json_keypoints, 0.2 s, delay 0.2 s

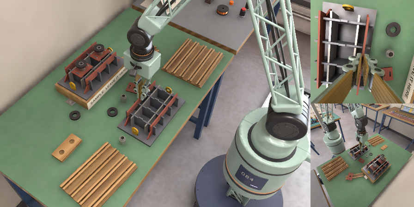R 163 -550 920, 0 0 -100, -1 -100 0, 4. Base. Camera 878 -60 2001, -52 -31 -80, -54 84 3
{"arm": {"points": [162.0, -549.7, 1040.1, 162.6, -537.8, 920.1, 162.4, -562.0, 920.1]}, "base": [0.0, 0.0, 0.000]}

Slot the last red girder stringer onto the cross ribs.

{"arm": {"points": [162.1, -549.7, 1032.3, 162.7, -539.9, 912.3, 162.6, -559.9, 912.3]}, "base": [0.1, 0.0, 0.000]}
